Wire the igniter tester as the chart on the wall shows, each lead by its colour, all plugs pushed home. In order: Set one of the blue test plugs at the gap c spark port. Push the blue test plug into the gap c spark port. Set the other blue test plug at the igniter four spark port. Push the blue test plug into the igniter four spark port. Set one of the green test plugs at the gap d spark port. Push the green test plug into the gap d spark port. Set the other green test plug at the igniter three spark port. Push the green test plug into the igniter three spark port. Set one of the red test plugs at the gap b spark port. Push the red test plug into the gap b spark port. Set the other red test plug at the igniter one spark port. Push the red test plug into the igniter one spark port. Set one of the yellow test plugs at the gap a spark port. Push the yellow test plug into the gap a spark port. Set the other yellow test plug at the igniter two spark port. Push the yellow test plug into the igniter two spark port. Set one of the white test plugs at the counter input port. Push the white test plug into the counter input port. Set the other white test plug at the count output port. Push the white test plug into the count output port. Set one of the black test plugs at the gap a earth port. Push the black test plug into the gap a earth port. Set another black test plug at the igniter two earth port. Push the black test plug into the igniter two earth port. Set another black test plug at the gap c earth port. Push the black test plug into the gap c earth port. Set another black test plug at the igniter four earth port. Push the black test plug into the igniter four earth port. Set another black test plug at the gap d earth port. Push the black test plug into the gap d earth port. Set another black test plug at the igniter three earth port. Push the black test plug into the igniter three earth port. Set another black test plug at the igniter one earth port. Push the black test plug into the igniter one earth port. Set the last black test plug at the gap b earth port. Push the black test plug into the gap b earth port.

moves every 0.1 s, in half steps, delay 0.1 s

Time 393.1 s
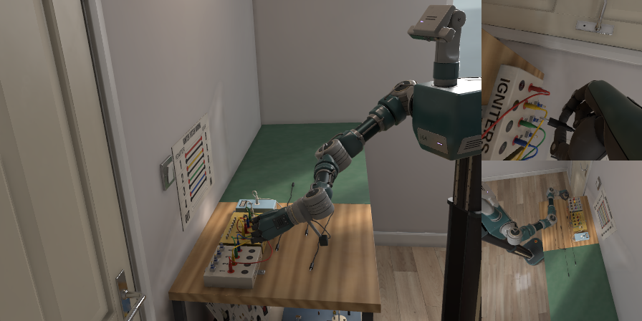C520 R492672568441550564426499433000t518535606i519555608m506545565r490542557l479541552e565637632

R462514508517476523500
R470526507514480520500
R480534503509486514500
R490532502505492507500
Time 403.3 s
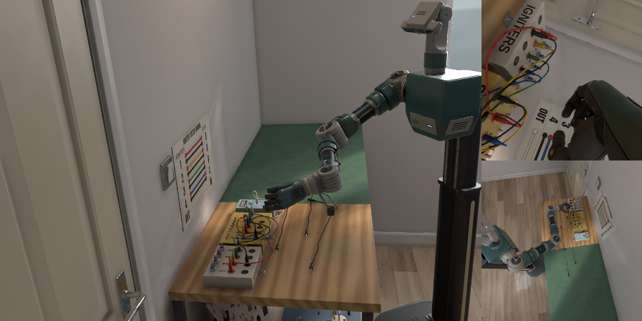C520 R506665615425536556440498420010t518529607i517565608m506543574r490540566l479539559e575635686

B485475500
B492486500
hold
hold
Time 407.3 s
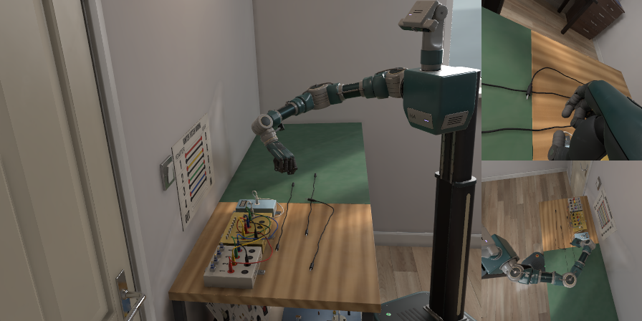C520 R528677700497600499577501436010t518529607i517565608m506543574r490540566l479539559e574614755

R514520555522468485500
R515522558523468487500
R518524559524468491500
R519530563524468491500
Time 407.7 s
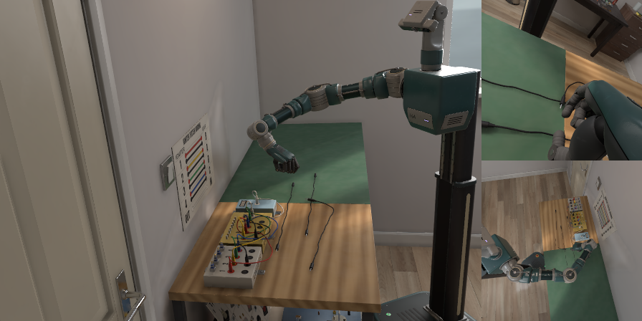C520 R532682714507598517591501458010t518529607i517565608m506543574r490540566l479539559e572614751

R519534563524470491500
R517532556521474492500
R512526544515480494500
R509516524507488497500
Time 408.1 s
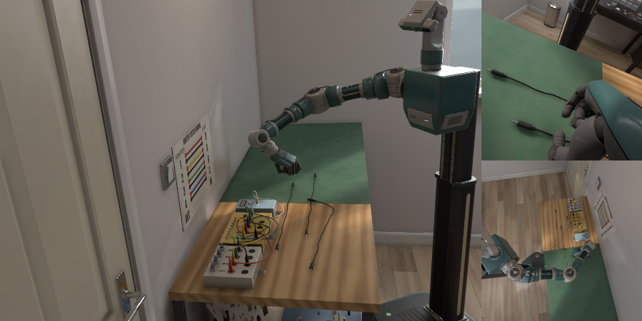C520 R535689726508595532597500476010t518529607i517565608m506543574r490540566l479539559e572617749

hold
hold
R504498499
R504500500
R508514510
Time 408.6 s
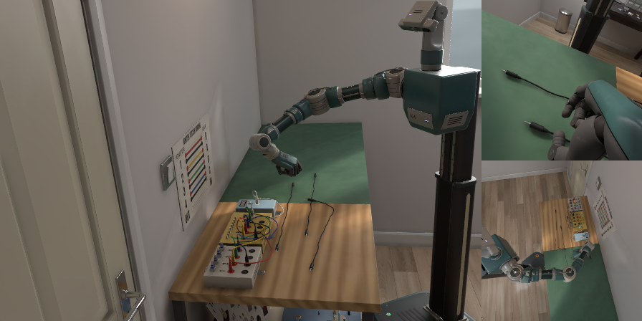C520 R535690728507594533598500478010t518529607i517565608m506543574r490540566l479539559e572617749

R513532517503502501500e503508501
R517542522
R516542520
R513542519
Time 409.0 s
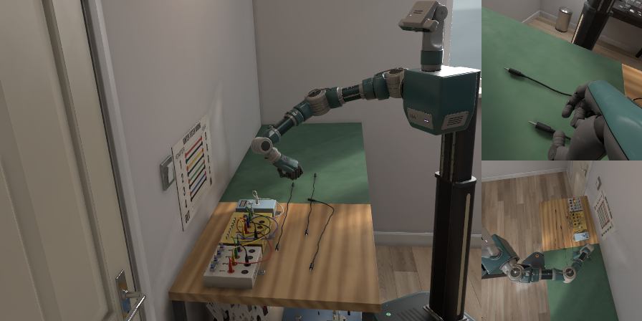C520 R538698732507594534597501477010t518529607i517565608m506543574r490540566l479539559e573619751

R511538513
R507532508
R508526504
R505520502
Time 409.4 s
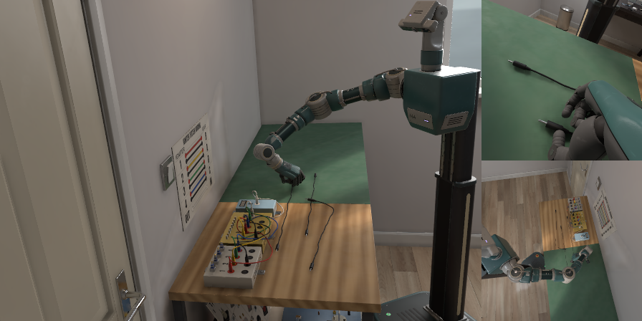C520 R539705734508594534597500477010t518529607i517565608m506543574r490540566l479539559e574623750

R504514500
R502506499
R502500499
hold
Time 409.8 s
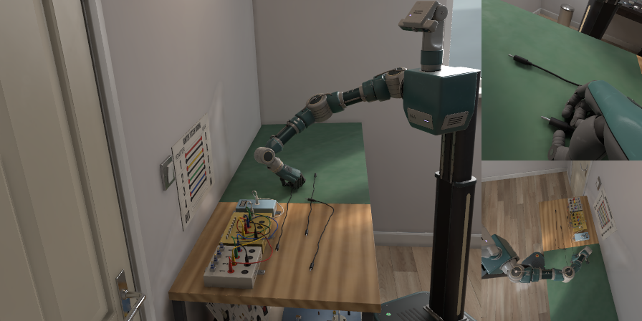C520 R539707734507594534597501477010t518530606i517565608m506543574r490540566l479539559e574624749

hold
R504500499
hold
Rt500504500i501495500
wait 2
Ri500495500
Rt499502500i500495500
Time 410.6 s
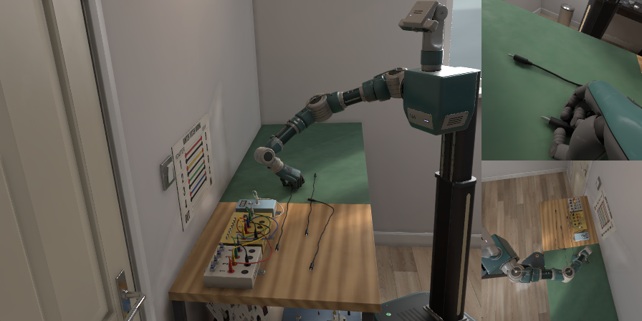C520 R539707734507594534597501477004t518533606i518560608m506543574r490540566l479539559e574624749

Ri500495500
Rt500503500i501495500
R502502499t500499499i500499499
Rt500502498i500497498m500500498r500500498l500500499
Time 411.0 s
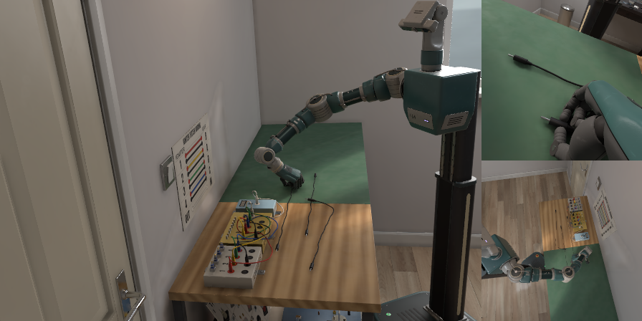C520 R539707734507594534597501477001t518534606i519557608m506543574r490540566l479539559e574624749

R503500501t501504497i501495497m501500497r500500497l500500497
hold
Rt501506498i501495498m500500497r500500497l501500497
Rt500504499i500497499m500500497r500500497
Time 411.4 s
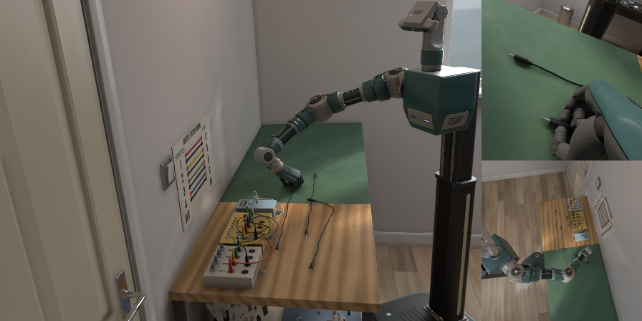C520 R539707734507594534597500477000t518535605i519556607m507544571r490540563l479539556e574624749

Rt500502500i500498500m500500497l501501498
Rm500500497r500500497l500501498
R504494499i500497499m500500497r500501498
R506486498t500504498m500500497r500501498l500501498
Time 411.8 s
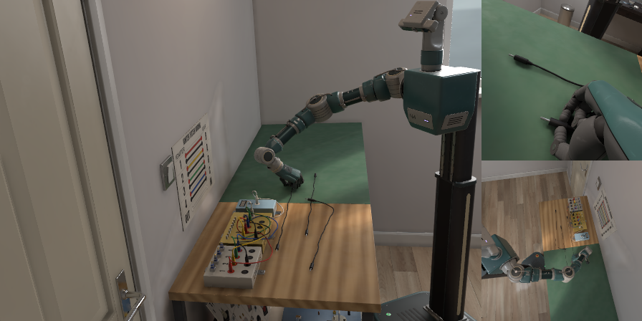C520 R539707734507594534597501477000t518535606i519556608m507544567r490540560l479541554e574624749

R510476498t500503499r500501498
R519466499t500504498i501496498m500501498
R532460499m500501499r500501499
R546460498t501504499
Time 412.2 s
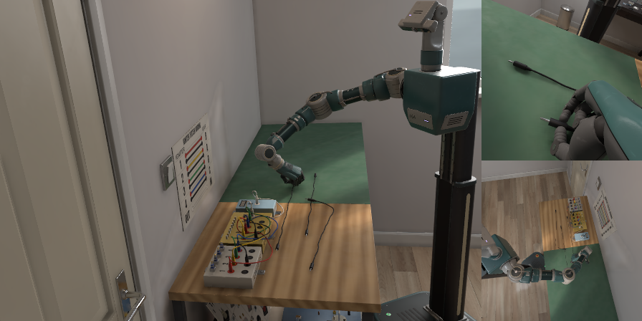C520 R541702734507594534597501477000t517535606i519556608m507544565r490541558l479541552e575621756

R561460497
R573462496
R588464497e533474560
R599466497t501505498i501495498r500501499e538474561
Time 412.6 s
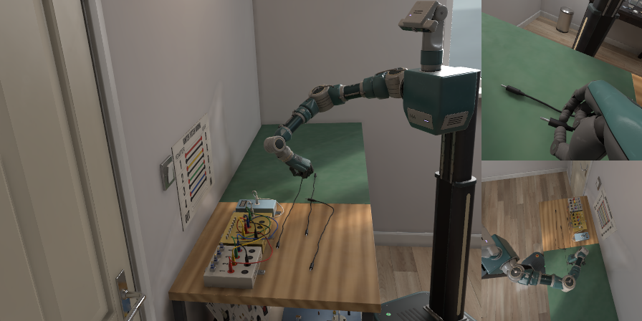C520 R556693734507594534597501478000t518535606i519556608m507545565r490542558l479541552e582615768

R609468496t501506497i501494497m500500499l500500499e541480557
R613470494t501507497r500501498e544482556
R616472495t501508496i501493496m500500498e542482549
R616476497
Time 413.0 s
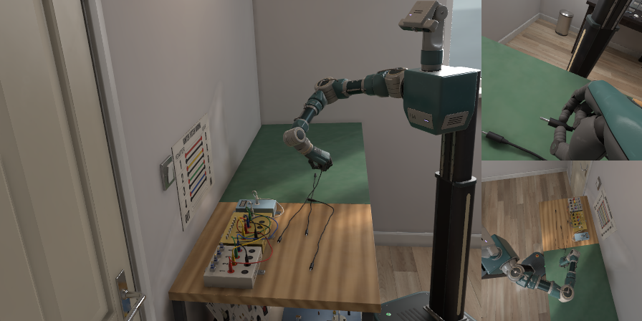C520 R579687733506594534597502478000t518535606i519555608m507545564r490543556l478541551e590611779

R616476497
R616476497
R616470495
R612464497
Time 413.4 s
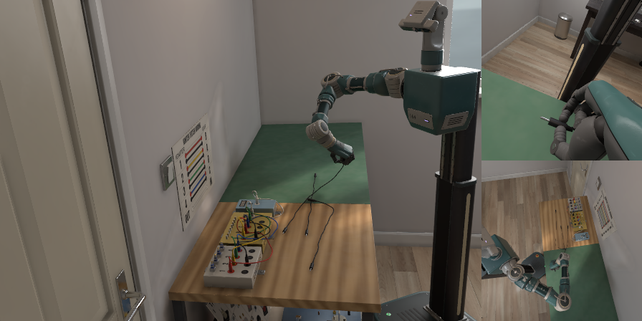C520 R603682732506594534597502478000t518535606i519555608m507545563r490543556l478541551e599609787

R567458492
R493456486
R426464479
R394478473l500501499e455500466
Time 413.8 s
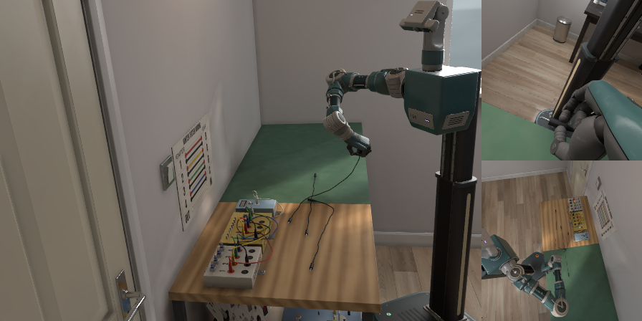C520 R608674730506594534597501478000t518535606i519555608m507545563r490543556l478541551e600607788

R395490475e450498459
R409496479
R429498475497504503500
R445498467493510505500
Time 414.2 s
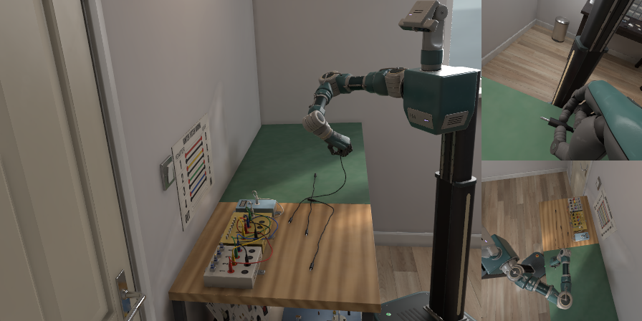C520 R585672725508594533597501476000t518535606i519555608m507545563r490543556l478542551e590607780

R451498454488516507500t501505497i501495497
R447498445481524507500t500503498i500497498l500500501
R443498440478528510500m500500501r499500501l501499501
R443498440476530511500t500504498m500500502
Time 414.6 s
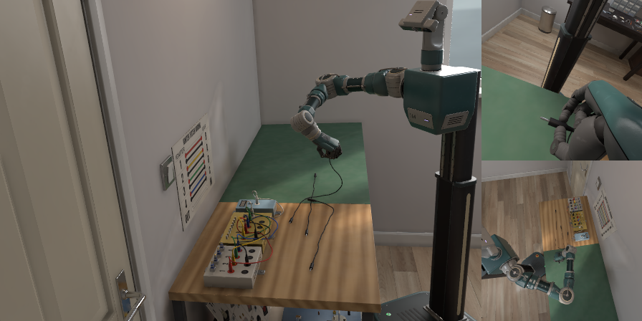C520 R573672714507598521592502461000t518535606i519555608m507545563r490543556l478542551e587609776

R446498441476532511500t501505498i501496498m500500501
R449498444477532513500t501506498i501495498
R453498447478530515500t501507497i501494497m500500499r500500499e501498502
R455498448478530517500t501507497i501493496l500500499
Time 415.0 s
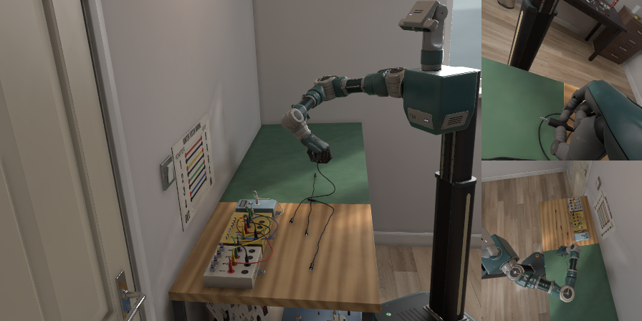C520 R561672702501600504581501441000t518535606i519555608m507545564r490543557l479541552e586609775

R456498450479532518500t501508496
R458498451479532518500
R459498453482532520500
R461498453484530521500i502492496
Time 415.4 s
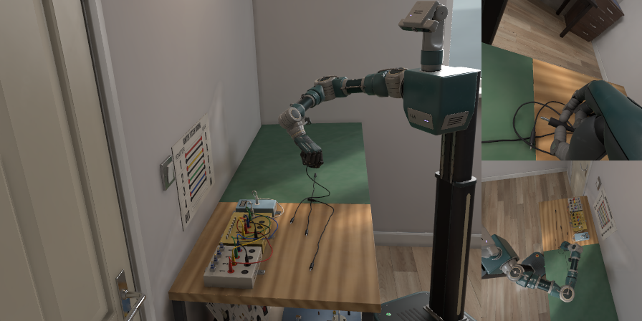C520 R551672692488599491565501424000t518535606i519555608m507545563r490543556l478541551e586610775

R463498452484530521500
R465498451485532523500
R465498453486532525500e500498500
R465498453488532524500
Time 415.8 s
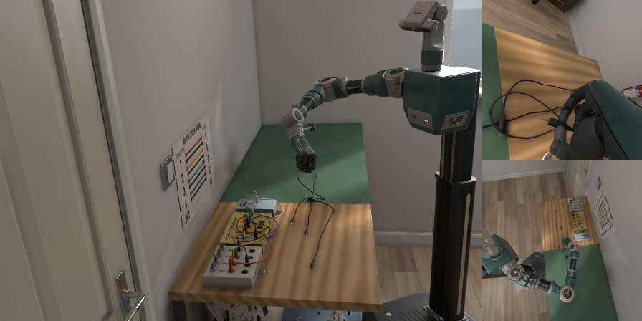C520 R542672682470594486546502411000t518535606i520555608m507545563r490543556l478541551e586611775

R465498453488530524500
R465500451490530525500
R467500451493530526500
R468498450495532526500
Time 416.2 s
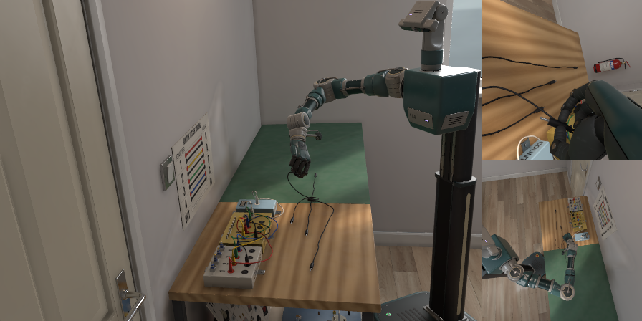C520 R533671672452587488526501403000t518535606i520555608m507545563r490543556l478541551e583612771

R470498449495532526500
R472498447495530527500
R469498445497530527500
R469498445500532528500
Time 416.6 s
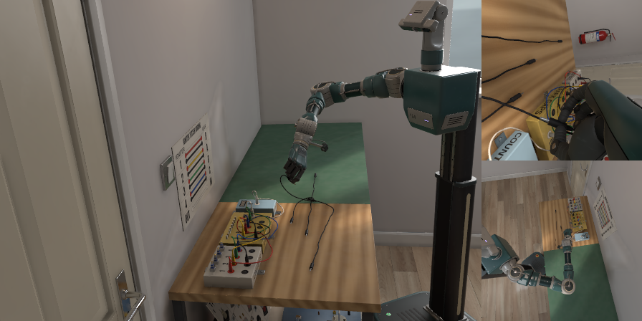C520 R525671662435576498504501400000t518535606i520555608m507545563r490543556l478541551e579619763

R468500444502534527500
R470500443503534526500
R469500441503532526500
R469500439504532528500
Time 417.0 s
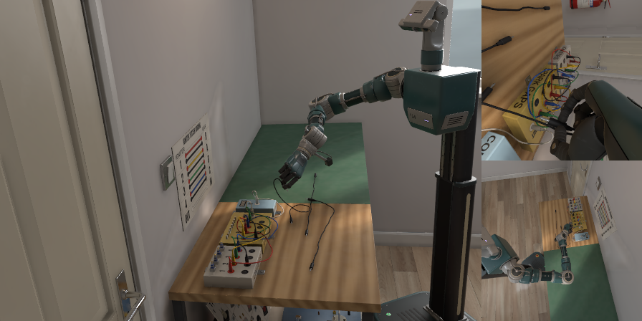C520 R519670652425565513483501401000t518535606i520555608m507545563r490543556l478541551e576631747

R466500438506534528500e488538393
R465502436508534527500e491528384
R458502434510532526500
R452506435512532526500
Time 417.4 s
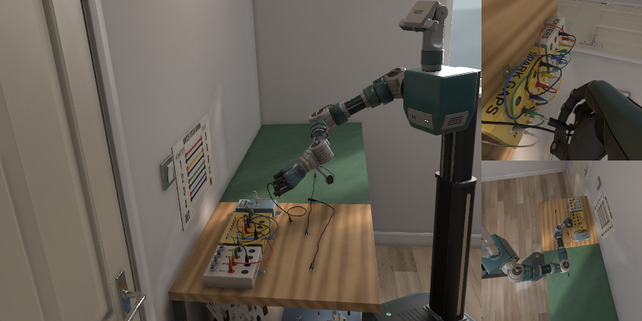C520 R510670640420550533461499408000t518535606i520555608m507545563r490543556l478541551e574638724

R446512441511530524500
R444520448510528522500
R453528464507522519500
R471534479504514511500
